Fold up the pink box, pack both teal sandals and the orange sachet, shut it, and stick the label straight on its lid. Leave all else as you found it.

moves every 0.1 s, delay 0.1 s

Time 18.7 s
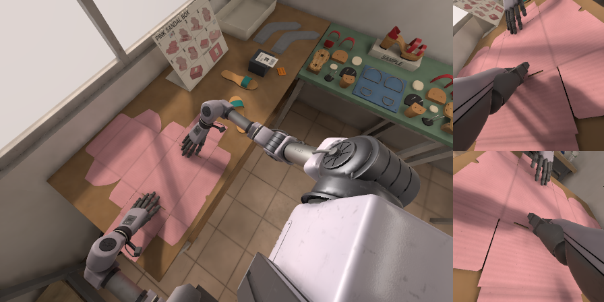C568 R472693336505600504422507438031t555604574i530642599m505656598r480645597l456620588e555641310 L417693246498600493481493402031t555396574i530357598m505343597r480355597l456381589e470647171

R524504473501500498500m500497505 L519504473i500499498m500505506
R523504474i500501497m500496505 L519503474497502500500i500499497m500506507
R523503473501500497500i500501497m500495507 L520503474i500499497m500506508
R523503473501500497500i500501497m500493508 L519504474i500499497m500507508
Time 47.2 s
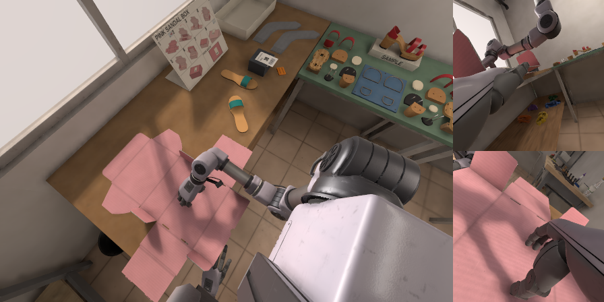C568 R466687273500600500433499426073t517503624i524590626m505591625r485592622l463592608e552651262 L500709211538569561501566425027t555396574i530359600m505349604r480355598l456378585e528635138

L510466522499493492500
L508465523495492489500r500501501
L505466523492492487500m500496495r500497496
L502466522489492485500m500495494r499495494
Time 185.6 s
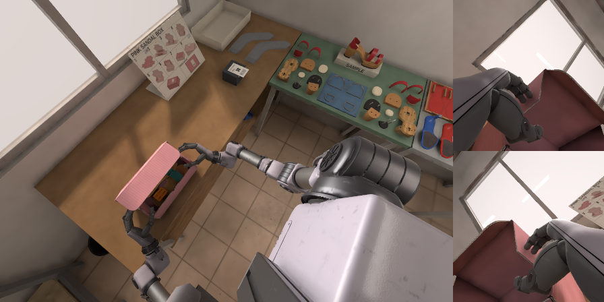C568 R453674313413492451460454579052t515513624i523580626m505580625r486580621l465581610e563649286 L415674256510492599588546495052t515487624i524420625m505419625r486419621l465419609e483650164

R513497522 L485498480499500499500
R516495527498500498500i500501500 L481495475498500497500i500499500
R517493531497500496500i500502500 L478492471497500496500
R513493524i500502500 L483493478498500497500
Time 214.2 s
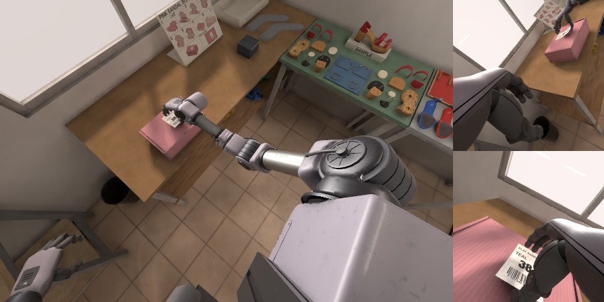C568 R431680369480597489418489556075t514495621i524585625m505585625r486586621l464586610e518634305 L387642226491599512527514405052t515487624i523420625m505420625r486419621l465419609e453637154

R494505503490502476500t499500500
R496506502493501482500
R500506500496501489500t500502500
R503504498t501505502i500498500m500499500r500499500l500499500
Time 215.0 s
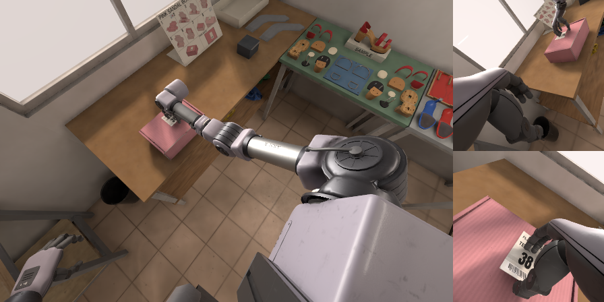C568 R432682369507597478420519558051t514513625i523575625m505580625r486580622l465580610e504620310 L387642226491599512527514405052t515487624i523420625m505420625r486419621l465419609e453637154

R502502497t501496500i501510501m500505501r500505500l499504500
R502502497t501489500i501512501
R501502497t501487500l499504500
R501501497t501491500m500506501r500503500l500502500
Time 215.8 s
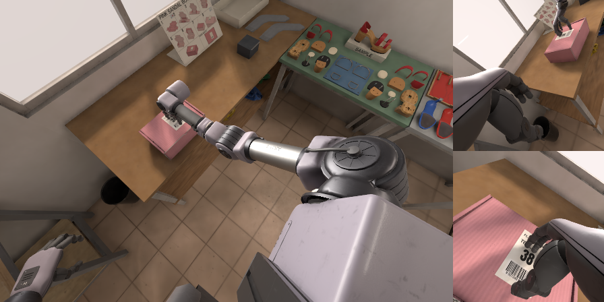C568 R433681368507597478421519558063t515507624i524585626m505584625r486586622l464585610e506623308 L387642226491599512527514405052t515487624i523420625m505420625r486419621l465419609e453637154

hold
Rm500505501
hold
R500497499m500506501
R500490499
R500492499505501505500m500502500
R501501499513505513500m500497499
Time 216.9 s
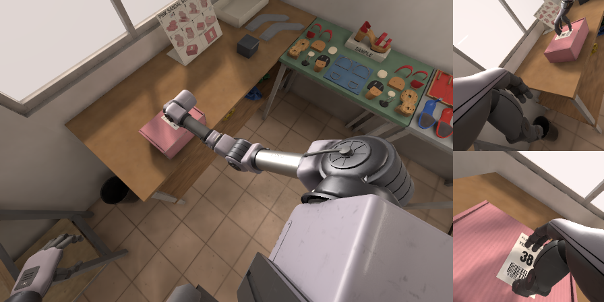C568 R433682368492599493422499563063t516508624i524585626m505586625r486586622l464585610e514633301 L387642226491599512527514405052t515487624i523420625m505420625r486419621l465419609e452637154

R501508499
hold
R502501498
R502494498
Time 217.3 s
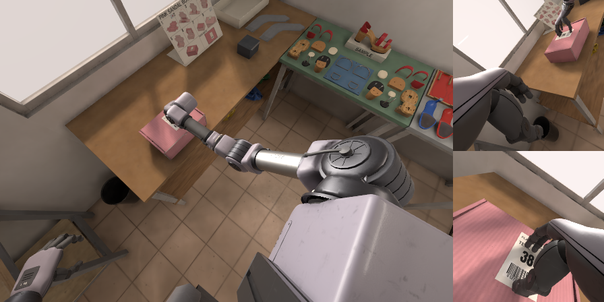C568 R433683368491599494423497563063t516508624i524585626m505585624r486586622l464585610e515633301 L387642226491599512527514405052t515487624i523420625m505420625r486419621l465419609e453637154

R497491502m500500501
R489493509
R488502510
R494511505
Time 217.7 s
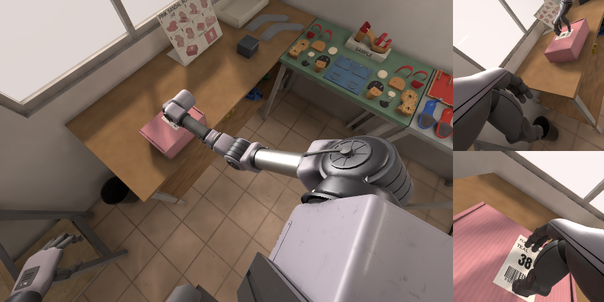C568 R430681370492599493423498563063t516508624i524585626m505586626r486586622l464585610e511630303 L387642226491599512527514405052t515487624i523420625m505420625r486419621l465419609e453637154

R500513500
hold
R502499498
R503487498
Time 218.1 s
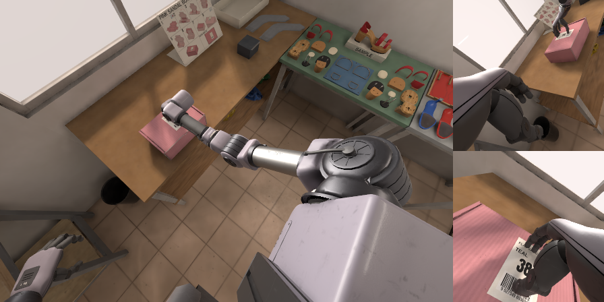C568 R429683371491599494423497563062t516508624i524585626m505585625r486586622l464585610e511629303 L387642226491599512527514405052t515487624i523420625m505420625r486419621l465419609e453637154

R501483499
R500489500
R500497500
hold
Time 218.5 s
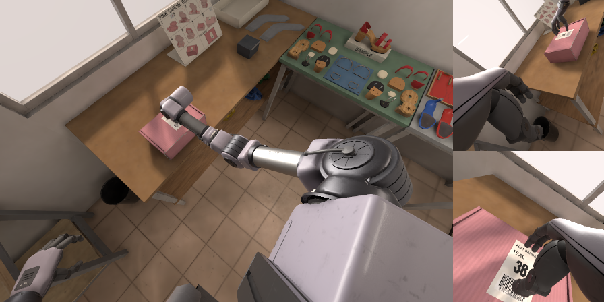C568 R430678371492599493423498563063t516508624i524585626m505586626r486586622l464585610e511630303 L387642226491599512527514405052t515487624i523420625m505420625r486419621l465419609e453637154

Ri500501500r500501500l500501500
R502488500t499496500i500504500m500504500r500504500l499504499
R505471500t499493500i501508500m500507500r499508500l499506498
R511463506t500490500i501510500m500510500r499510500l498507498
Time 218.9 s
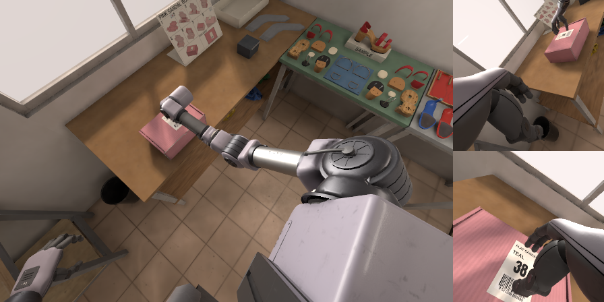C568 R430675371492599493423498563068t515506625i524588626m505588626r486588622l463588609e512630303 L387642226491599512527514405052t515487624i523420625m505420625r486419621l465419609e453637154

R517465516t500489500i501510500m500511500r499510500l498508497
R522470525t500489499i501507500m500511499r499510500l498508497
R524474529t500491499i501509499m500510500r499509500l498508496
R525476531m500506500
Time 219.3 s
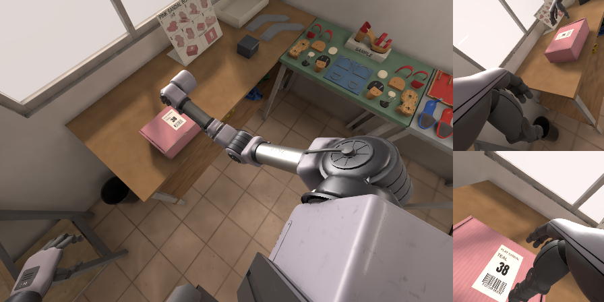C568 R438661378492599493423498563095t515491624i525600626m505602625r484602622l461598605e517629311 L387642226491599512527514405052t515487624i523420625m505420625r486419621l465419609e453637154

R525476531l499503498
R518482522
R508492510
hold
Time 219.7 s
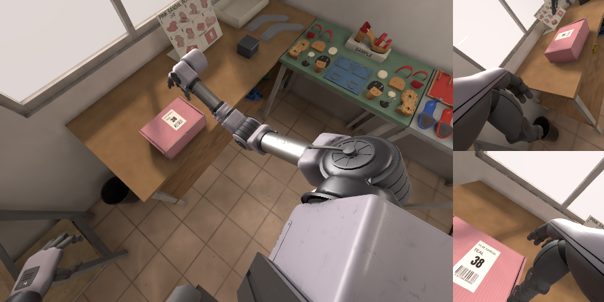C568 R447652389492599493423498563096t515488623i526606624m505606626r484606622l460602603e521626319 L387642226491599512527514405052t515487624i523420625m505420625r486419621l465419609e453637154

R500501499l500499501
hold
Rl500501500
Rl500501500
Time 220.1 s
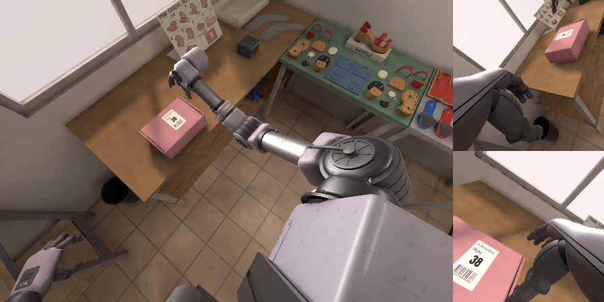C568 R447652389492599493423498563096t515488623i526606624m505606626r484606622l460601604e521626319 L387642226491599512527514405052t515487624i523420625m505420625r486419621l465419609e453637154

hold
hold
hold
hold
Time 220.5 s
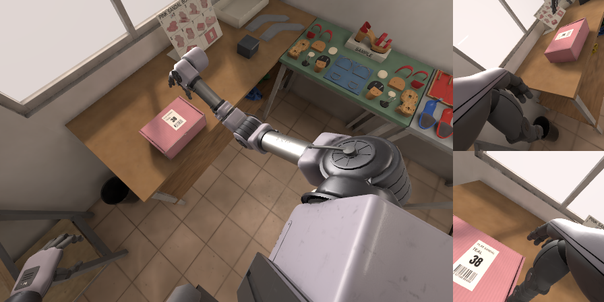C568 R447652389492599493423498563096t515488623i526606624m505606626r484606622l460602603e521626319 L387642226491599512527514405052t515487624i523420625m505420625r486419621l465419609e453637154

hold
hold
hold
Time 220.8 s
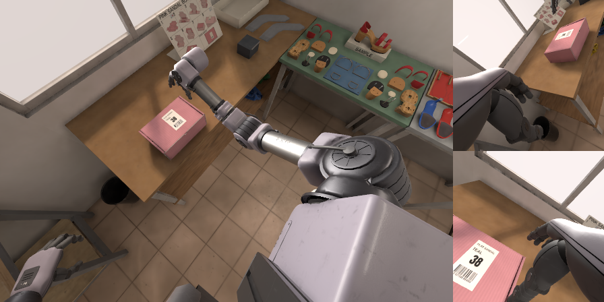C568 R447652389492599493423498563096t515488623i526606624m505606626r484606622l460602603e521626319 L387642226491599512527514405052t515487624i523420625m505420625r486419621l465419609e453637154

hold
hold
hold
hold
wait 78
done
